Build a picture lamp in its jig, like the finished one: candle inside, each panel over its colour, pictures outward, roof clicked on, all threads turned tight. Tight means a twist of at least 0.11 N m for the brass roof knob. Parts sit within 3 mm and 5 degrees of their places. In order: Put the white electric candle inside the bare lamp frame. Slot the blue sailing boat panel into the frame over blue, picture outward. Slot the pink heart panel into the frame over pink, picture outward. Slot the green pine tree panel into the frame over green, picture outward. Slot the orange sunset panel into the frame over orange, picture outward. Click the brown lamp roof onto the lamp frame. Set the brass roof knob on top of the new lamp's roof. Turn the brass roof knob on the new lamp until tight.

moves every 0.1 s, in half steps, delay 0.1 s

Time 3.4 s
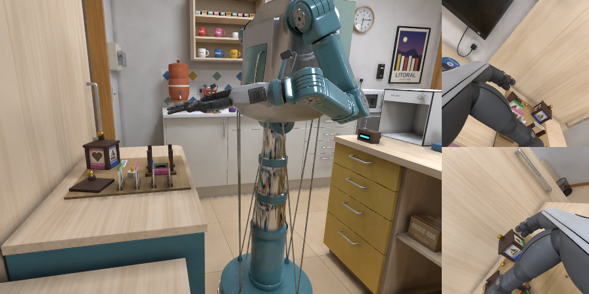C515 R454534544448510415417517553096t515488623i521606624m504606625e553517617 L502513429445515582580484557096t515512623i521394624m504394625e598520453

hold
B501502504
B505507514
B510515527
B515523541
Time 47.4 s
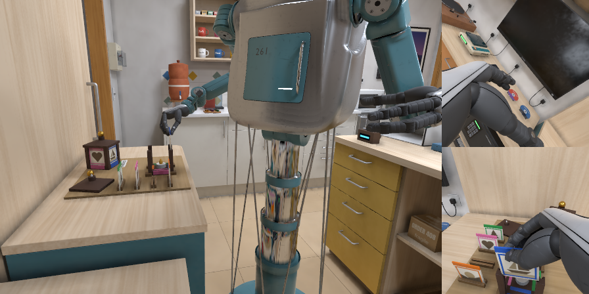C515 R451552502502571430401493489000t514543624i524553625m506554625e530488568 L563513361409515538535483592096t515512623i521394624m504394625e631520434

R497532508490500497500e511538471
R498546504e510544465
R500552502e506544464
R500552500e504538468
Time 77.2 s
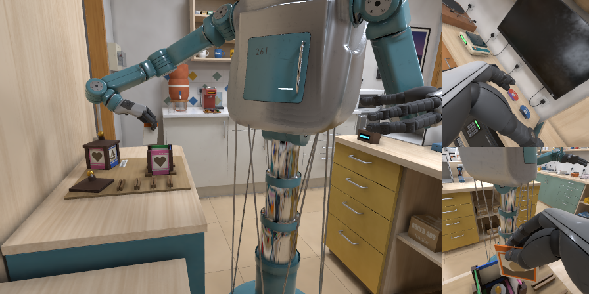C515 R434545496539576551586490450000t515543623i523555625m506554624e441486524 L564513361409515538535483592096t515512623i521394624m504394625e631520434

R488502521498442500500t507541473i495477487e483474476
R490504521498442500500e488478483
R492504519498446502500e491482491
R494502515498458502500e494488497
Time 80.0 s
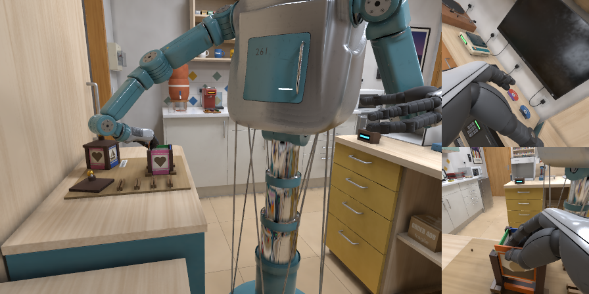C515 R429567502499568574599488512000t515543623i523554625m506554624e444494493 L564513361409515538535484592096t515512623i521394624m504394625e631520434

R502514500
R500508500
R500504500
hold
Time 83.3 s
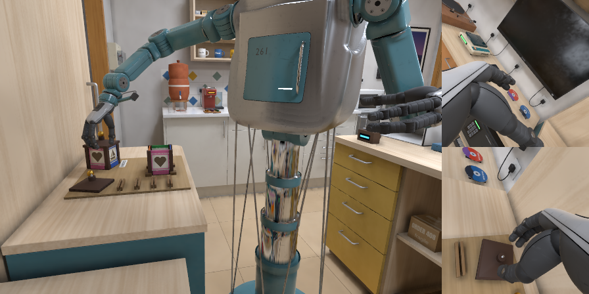C515 R399556467507600501440505420044t515517624i524576625m506577625e439467538 L564513361409515538535483592096t515512623i521394624m504394625e631520434

R471524487501558506500
R467530486501568508500
R469544488501562508500e504562462
R473558489501542508500
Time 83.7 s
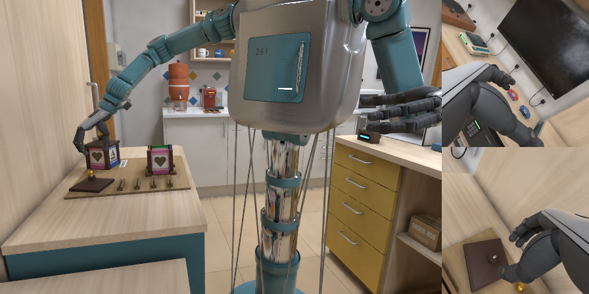C515 R392562463502600500412502453044t515517624i524576625m506577625e439476532 L564513361409515538535483592096t515512623i521394624m504394625e631520434

R483566494502522504500
R490560497
R498542500
R500520500
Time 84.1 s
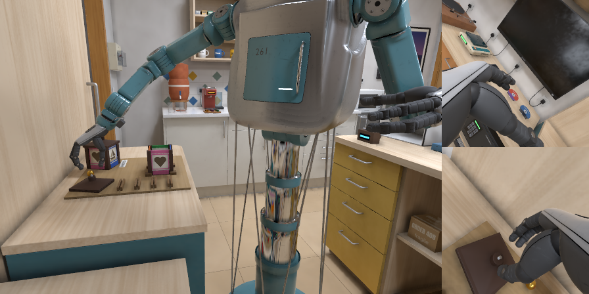C515 R390574463501600500407501462044t515517624i524576625m506577625e441485526 L564513361409515538535483592096t515512623i521394624m504394625e631520434

hold
hold
hold
R500514500t500505500i500495500m500495500
R500528500
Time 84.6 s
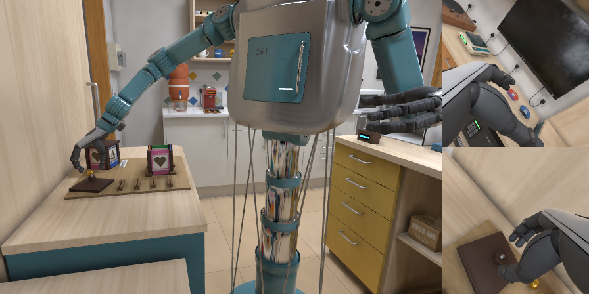C515 R390575463500600500408500462044t515517624i524576625m506577625e441486525 L564513361409515538535483592096t515512623i521394624m504394625e631520434

R500530500500498502500t500501500i501500500m501500500
R500526498t501509498i500496499m500496499
R500522500500500500500t500501500i500499500m500499500
R500520500t501507499i499496499m500496499
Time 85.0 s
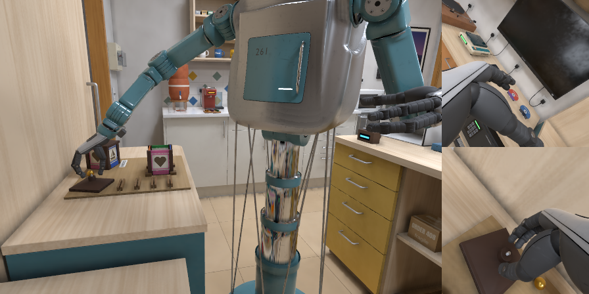C515 R390581462500600500408500461033t515524624i524572625m506572625e442490522 L564513361409515538535483592096t515512623i521394624m504394625e631520434

R500512502t501513497i499493499m500493498
Rt500498500i500501500m500500501
Rt499494501m500502501
R500500498t499490502i501504501
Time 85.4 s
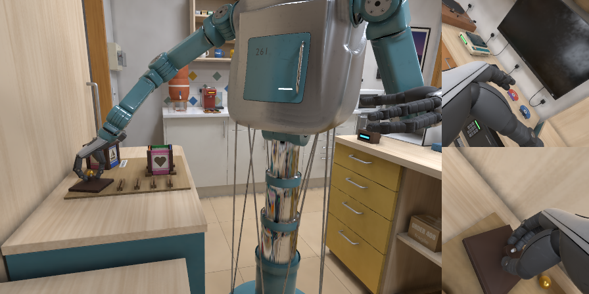C515 R390583463500600500408500461024t516529623i523569625m506568625e443491522 L564513361409515538535483592096t515512623i521394624m504394625e631520434

Rt500495501
R498500498t500504500i500496500m500495500
R496500498i500490500m500495500
Ri500495500m500495500
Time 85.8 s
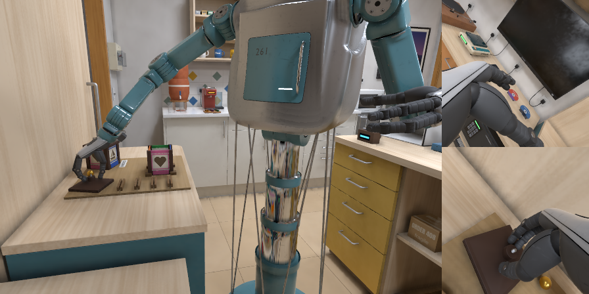C515 R389583462500600500408500462030t515524624i524569625m506569625e443491521 L564513361409515538535483592096t515512623i521394624m504394625e631520434

Rt500504500i500495500m500495500
Ri500497500m500495500
Rt500503500
Rt500501500m501500500
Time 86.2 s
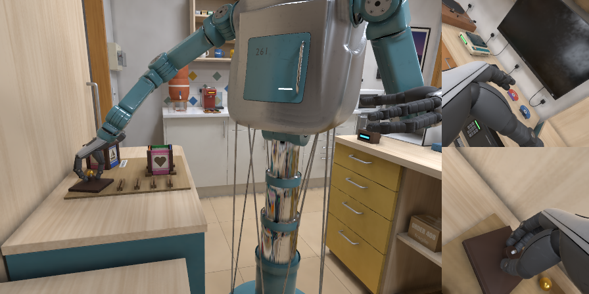C515 R389583462500600500408500461020t515528624i524563625m506563626e443491521 L564513361409515538535483592096t515512623i521394624m504394625e631520434

Rt501513496i499494498m500494497
Rt503526490i498488495m499488494
Rt503531487i497485494m499485493
R498488500t503528489i497487495m499487494
R498464500m499487494
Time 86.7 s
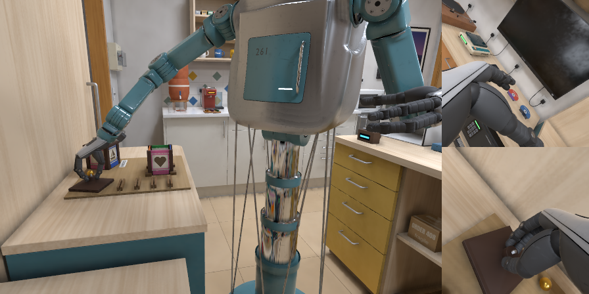C515 R389583462500600500408500461015t515531623i524561625m506562625e443491521 L564513361409515538535483592096t515512623i521394624m504394625e631520434

R500436500t503525491i498487496m499487495
R502416502t502523491i498488496m500488495
R507410505t502521492i499489496m500489495
R515414512t501518494i498490497m500491496e489440543
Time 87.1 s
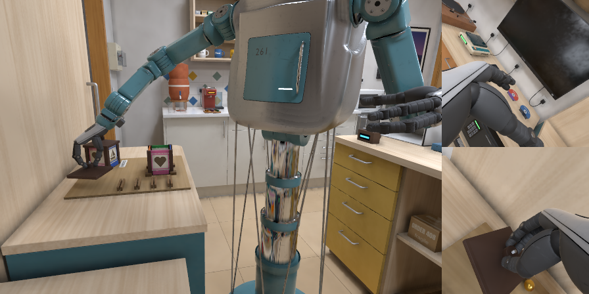C515 R390567463500600500408500462015t516532624i524561625m506562625e440482529 L564513361409515538535484592096t515512623i521394624m504394625e631520434

R526428521500498500500t501516495i499491497m500492497
R535446530500492500500t501514496i498492498
R550466540500486498500t501513496i499493498m500493497
R563480549500484498500t501513496
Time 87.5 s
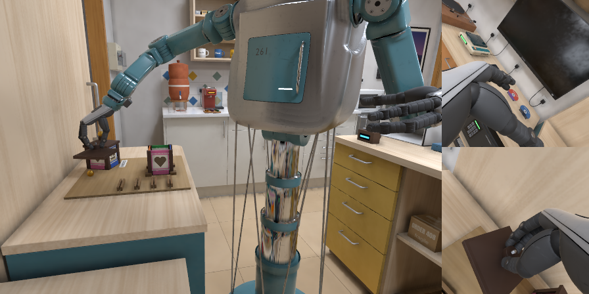C515 R397555469499600500410499457016t515531624i524561625m506562625e440470539 L564513361409515538535483592096t515512623i521394624m504394625e631520434

R574490561500482498500t501512496i499494498
R585498570500480500500t501513496
R592500573500480500500
R594500573500484498500t501516495i498492497m500492497
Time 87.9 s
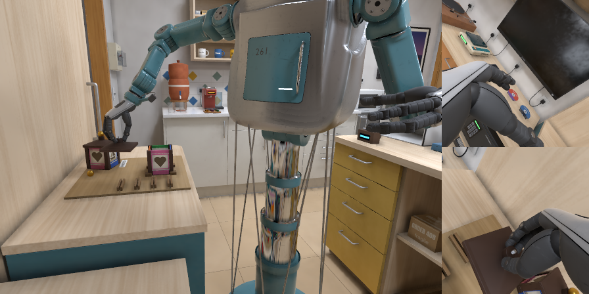C515 R414553482499600500417499445016t515531624i524561625m506562625e445457550 L564513361409515538535484592096t515512623i521394624m504394625e631520434

R592500575500486498500
R590502573500486498500t501517495
R581502564500488498500
R565504552500490500500t501518494m499491496
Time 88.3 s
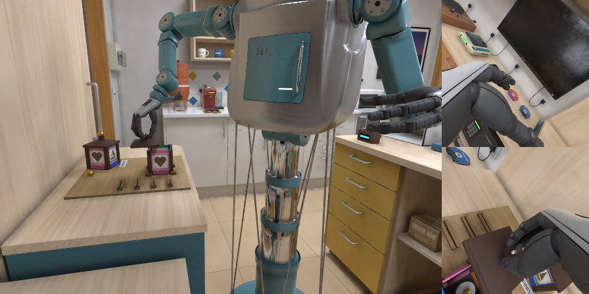C515 R433553497500600500422500437016t515531624i524561625m506562625e448446555 L564513361409515538535484592096t515512623i521394624m504394625e631520434

R542508535500492500500
R522514519
R509514507i499491497
hold
